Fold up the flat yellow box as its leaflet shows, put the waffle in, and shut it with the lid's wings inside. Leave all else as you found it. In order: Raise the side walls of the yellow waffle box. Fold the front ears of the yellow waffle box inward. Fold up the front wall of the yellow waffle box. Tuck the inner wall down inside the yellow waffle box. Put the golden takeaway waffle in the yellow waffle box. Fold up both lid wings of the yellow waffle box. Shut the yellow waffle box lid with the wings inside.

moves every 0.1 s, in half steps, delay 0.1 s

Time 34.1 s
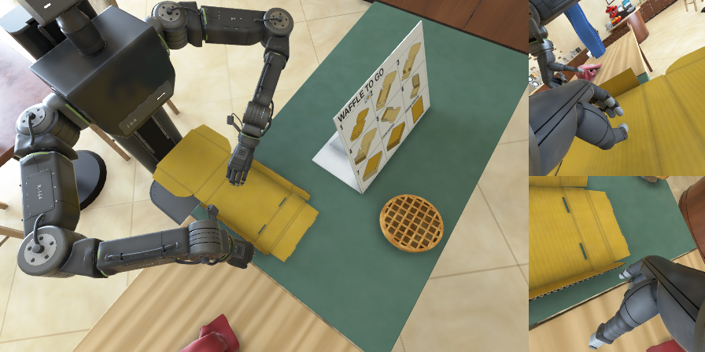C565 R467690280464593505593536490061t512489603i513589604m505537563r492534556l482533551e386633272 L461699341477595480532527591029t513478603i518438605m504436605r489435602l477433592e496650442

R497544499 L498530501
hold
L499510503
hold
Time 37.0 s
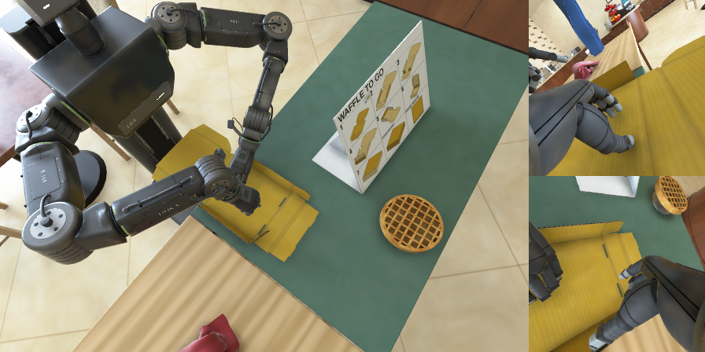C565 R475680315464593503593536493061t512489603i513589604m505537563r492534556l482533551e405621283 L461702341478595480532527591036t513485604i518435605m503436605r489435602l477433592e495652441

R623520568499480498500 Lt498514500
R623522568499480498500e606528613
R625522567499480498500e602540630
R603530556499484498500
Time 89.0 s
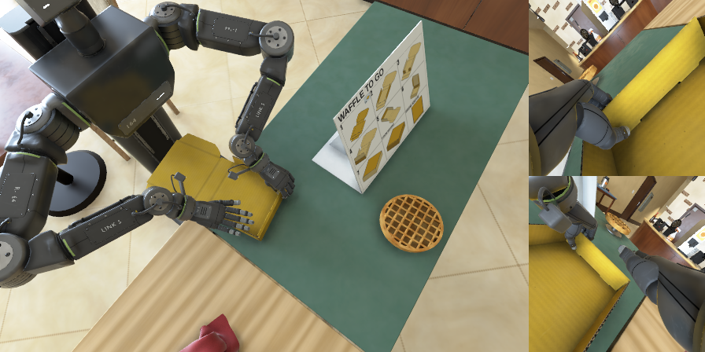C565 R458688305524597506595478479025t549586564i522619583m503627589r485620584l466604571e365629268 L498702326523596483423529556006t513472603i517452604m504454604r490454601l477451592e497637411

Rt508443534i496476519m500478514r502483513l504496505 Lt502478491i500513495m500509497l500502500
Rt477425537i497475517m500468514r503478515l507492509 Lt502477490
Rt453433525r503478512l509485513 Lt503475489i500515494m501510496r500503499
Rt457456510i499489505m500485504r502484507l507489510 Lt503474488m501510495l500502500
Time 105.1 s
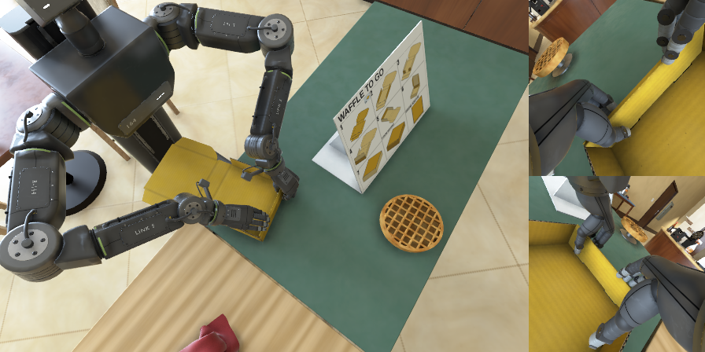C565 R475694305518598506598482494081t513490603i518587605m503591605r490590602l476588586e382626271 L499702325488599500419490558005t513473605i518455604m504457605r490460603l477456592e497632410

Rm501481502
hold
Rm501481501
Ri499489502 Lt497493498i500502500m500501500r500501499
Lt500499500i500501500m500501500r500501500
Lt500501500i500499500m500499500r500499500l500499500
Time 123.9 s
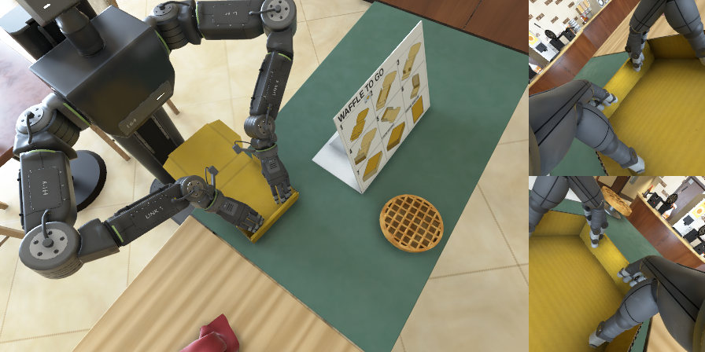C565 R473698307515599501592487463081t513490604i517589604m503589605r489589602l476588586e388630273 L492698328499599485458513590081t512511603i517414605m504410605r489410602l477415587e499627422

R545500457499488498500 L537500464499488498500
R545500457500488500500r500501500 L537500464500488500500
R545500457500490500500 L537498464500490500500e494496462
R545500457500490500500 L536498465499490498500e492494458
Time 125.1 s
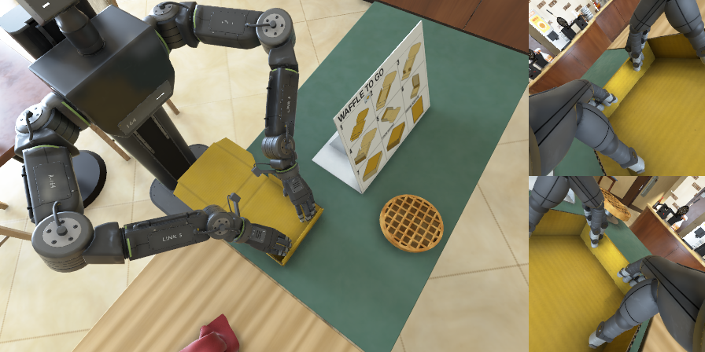C565 R490698291515599503596486474081t513490604i517589604m503589605r490589602l476587586e395627276 L507698314501599485448513584081t512511603i517414605m504410605r489410602l477415587e497627409

R482450514503500501500 L482450515500498500500
R467434519506502504500l500501500e476448494 L472434526502496506500
R453428523508506510500e469440493 L465428537506494510500e500442532
R440428523511508513500e460440492 L461430549508492514500
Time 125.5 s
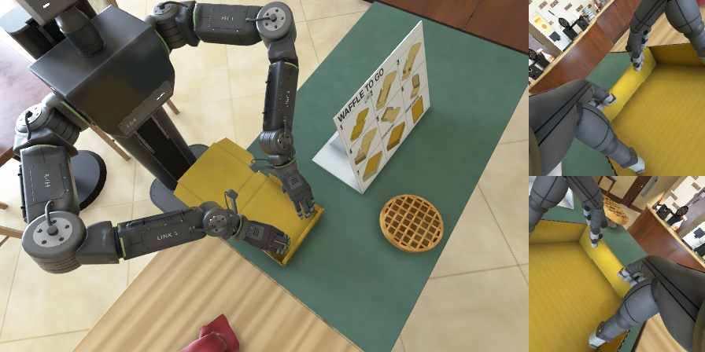C565 R488692292515599504596487474081t513490604i517589604m503589605r490590602l476587586e393623275 L506692316501599485447513584081t512511603i517414605m504410605r489410602l477415587e498623412

R433432522512508515500e453446490 L461432560510492515500
R428434519514508514500e447450491 L463434566511492517500
R431440516514508514500 L465440563511492517500
R449458513 L474458544
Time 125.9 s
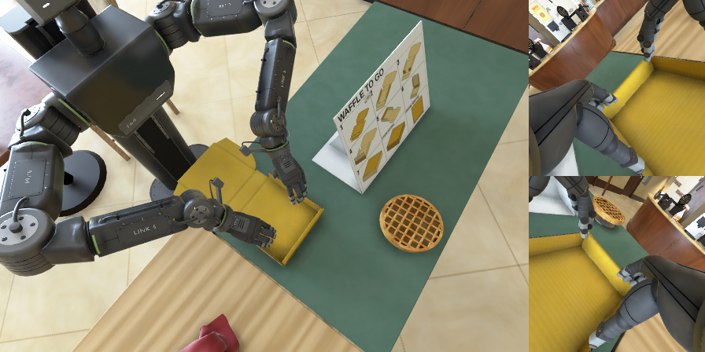C565 R477680296508599510595495468081t513490603i517589604m503589605r489590602l476588586e383612273 L499680325493599489442505582081t512511603i517414605m504410605r489410602l477415587e497612421

L484476525
R489492504
hold
hold
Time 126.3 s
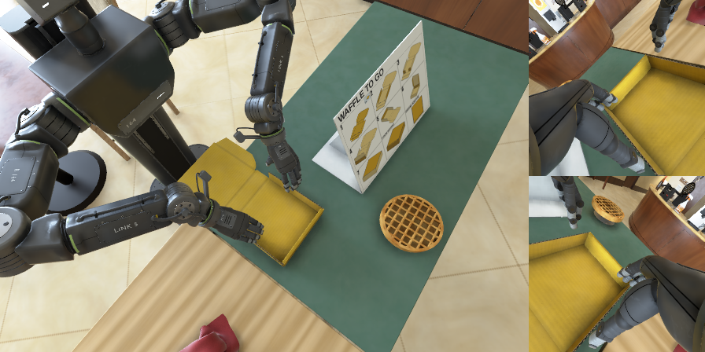C565 R472676297505599513594500466081t513490603i517589604m503589605r489590602l476588586e380610273 L496676329489599492441500581081t512511603i517414605m504410605r489410602l477415587e497610424

hold
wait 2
R498498501
hold
hold
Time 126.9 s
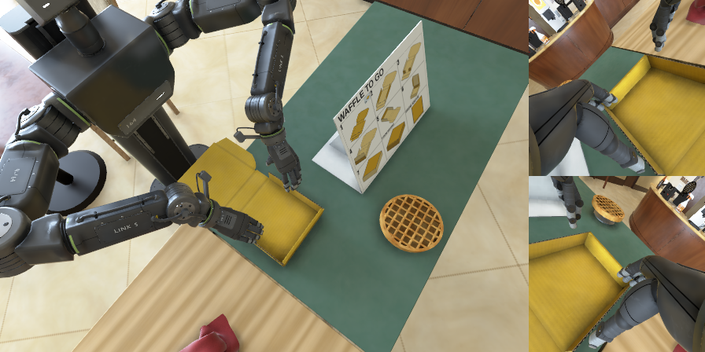C565 R472676297505599513594500466081t513490603i517589604m503589605r489590602l476588586e380610273 L496676329489599492441500581081t512511603i517414605m504410605r489410602l477415587e497610424

R496498501 L497496503
R496492501e503494501 L497492503e499494498
R498482501e503484501 L498480501e499484498
R498468501e504470500 L498468501e501470497
R499454503e504456500 L498454501e501456497
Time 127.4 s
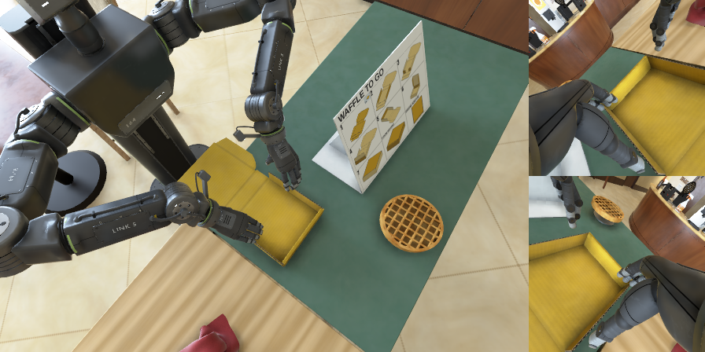C565 R472674297505599513594500466081t513490603i517589604m503589605r489590602l476588586e380609273 L496674330489599492441500581081t512511603i517414605m504410605r489410602l477415587e497609424

R499440503e503446501 L498442501e499444498
R499432503e501442502 L499434503e498442501
R498438501e501446502 L498438501e500446500
R498442501e503448501 L499440503e500448500
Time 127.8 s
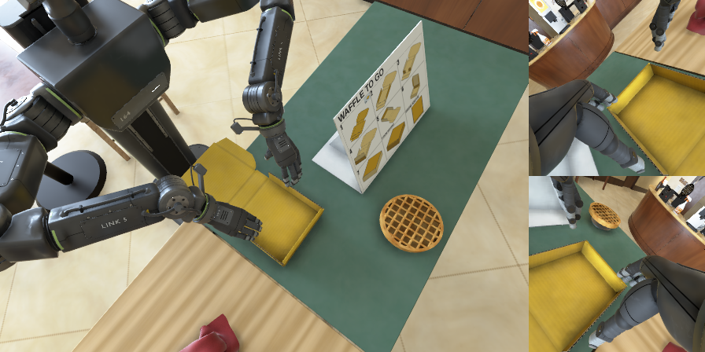C565 R472664297505599513594500466081t513490603i517589604m503589605r489590602l476588586e380599273 L496664330489599492441500581081t512511603i517414605m504410605r489410602l477415587e497599424

R498444501e503448501 L498444501e501448497
R498446501e504448500 L498446501e501448497
R498444501e504446500 L498444501e501446497
R498442501e504444500 L499442503e501444497
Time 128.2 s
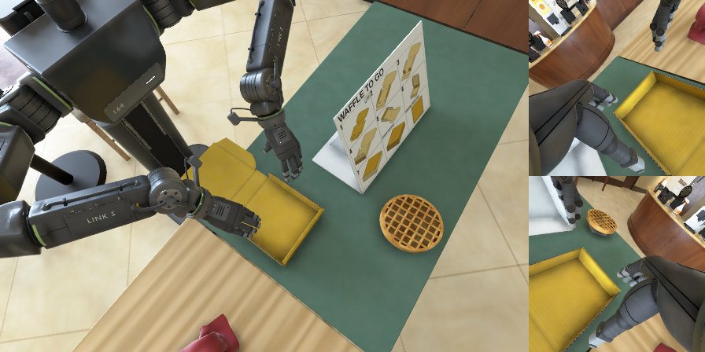C565 R472656297505599513594500466081t513490603i517589604m503589605r489590602l476588586e380590273 L496656329489599492441500581081t512511603i517414605m504410605r489410602l477415587e497591424

R499438503e503440501 L499436503e499440498
R499440503e503444501 L499440503e499442498
R497444503e503446501 L498444501e499446498
R496448501e503450501 L498448501e501450497
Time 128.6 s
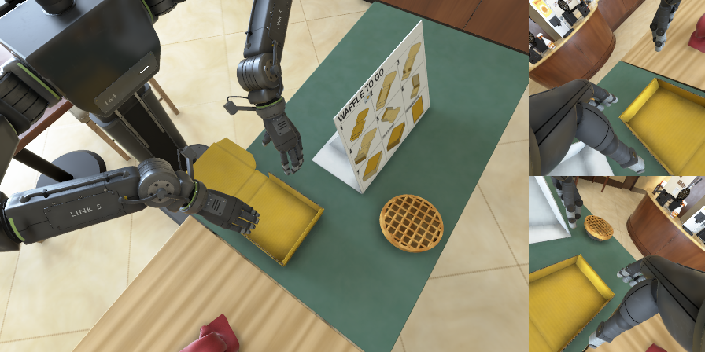C565 R472646297505599513594500466081t513490603i517589604m503589605r489590602l476588586e380581273 L496646330489599492441500581081t512511603i517414605m504410605r489410602l477415587e497581425

R498448501e503450501 L498448501e501450497
R498446501e504450500 L498446501e501450497
R498444501e504448500 L497444503e501446497
R499442503e504444500 L497442503e501444497
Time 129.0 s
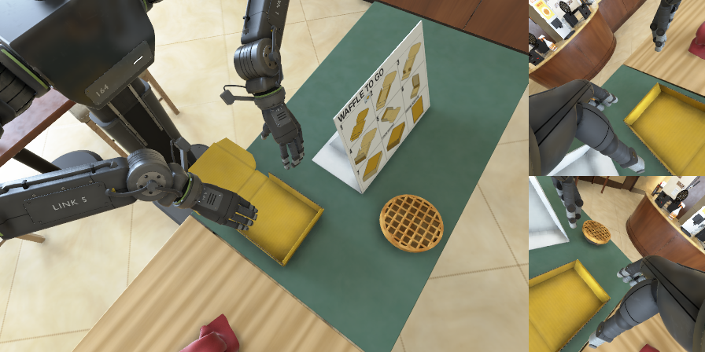C565 R472638297505599513594500466081t513490603i517589604m503589605r489590602l476588586e380573273 L496638329489599492441500581081t512511603i517414605m504410605r489410602l477415587e497573424

R499440503e504442500 L497442503e501442497
R499442503e504442500 L498442501e500442496
R498448501e504446500 L498448501e500446496
R496460501e506456500 L498460501e502454495
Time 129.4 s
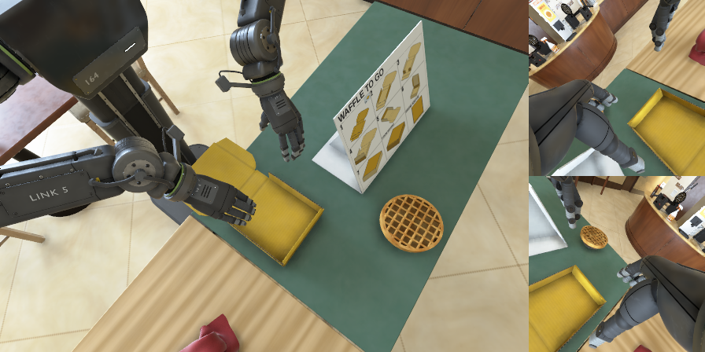C565 R472629297505599513594500466081t513490603i517589604m503589605r489590602l476588586e380564273 L496629330489599492441500581081t512511603i517414605m504410605r489410602l477415587e497564424

R496474501 L498474501
hold
hold
hold
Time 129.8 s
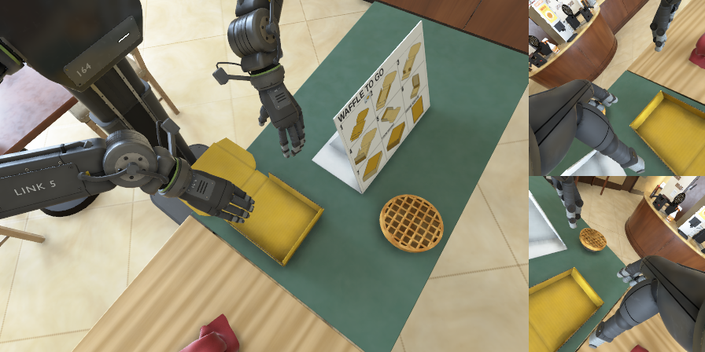C565 R472626297505599513594500466081t513490603i517589604m503589605r489590602l476588586e380560273 L496626329489599492441500581081t512511603i517414605m504410605r489410602l477415587e497560424

hold
B503507500
B507518500
B512531500
B516542501
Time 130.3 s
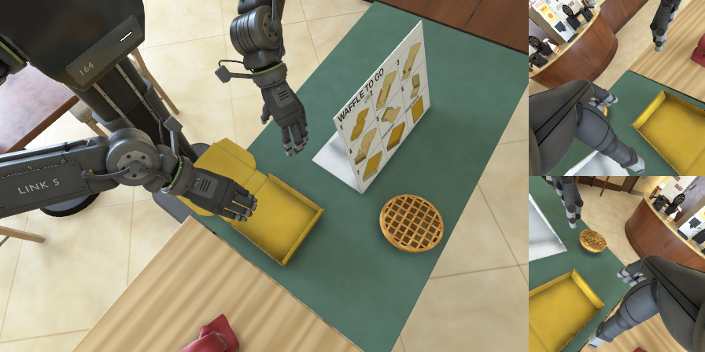C565 R475626298505599514594499466081t513490603i517589604m503589605r489590602l476588586e383560275 L499626331490599492441500581081t512511603i517414605m504410605r489410602l477415587e500560426

B520551501
B523558501
B524561500
B524561500
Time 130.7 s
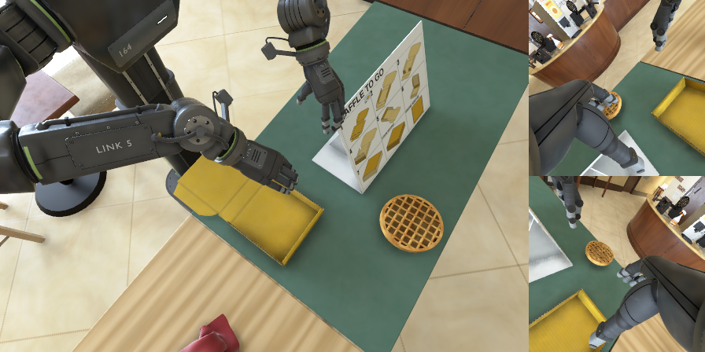C565 R497626312505599513594500467081t513490603i517589604m503589605r489590602l476588586e402560286 L521626345489599492441500580081t512511603i517414605m504410605r489410602l477415587e518560437

B523557501
B520551501
B516542501
B512530500
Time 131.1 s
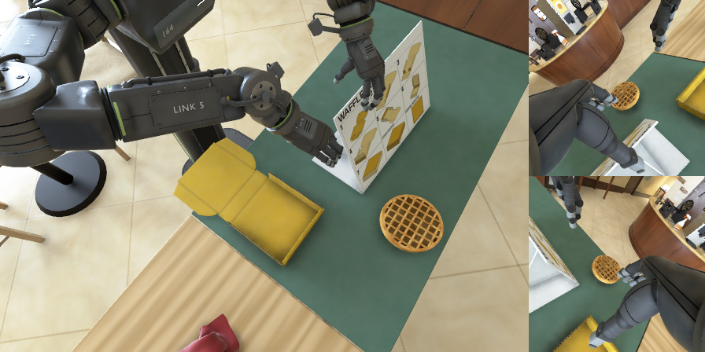C565 R518626325504599513594500467081t513490603i517589604m503589605r489590602l476588586e423560299 L542626358489599492441500580081t512511603i517414605m504410605r489410602l477415587e539560451

B507517500
B504506500
B508502499
R495498498 B517501498
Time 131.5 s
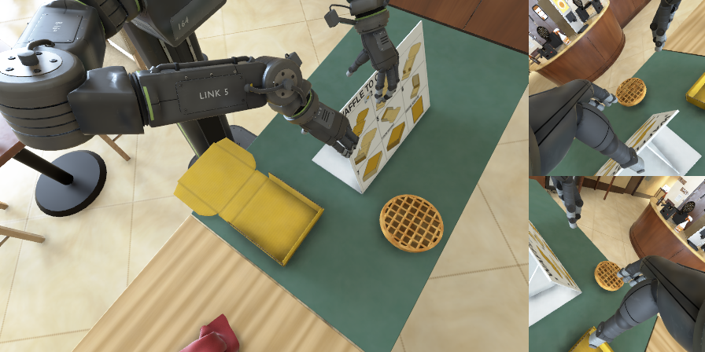C565 R523626328505599513594500467081t513490603i517589604m503589605r490590602l476588586e430560304 L547626361489599492440500580081t512511603i517414605m504410605r489410602l477415587e547560455

B527503496
B535504495
B543505494
B548506494
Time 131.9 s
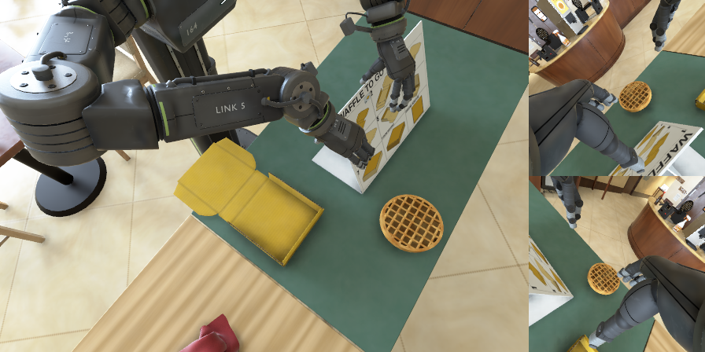C565 R534626319505599513594500465081t513490603i517589604m503589605r489590602l476588586e442560296 L559626352489599492442500581081t512511603i517414605m504410605r489410602l477415587e560560446

B551506493
B552506492
B551505493
B548505493
